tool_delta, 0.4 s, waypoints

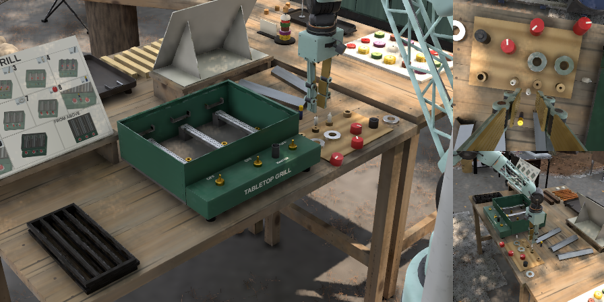R 274 949 1885, 0 100 0, -76 0 -65, 33. Base. Camera 1043, -1 51 86, 100 2 0

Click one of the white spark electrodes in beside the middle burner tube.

R500500551500500500500
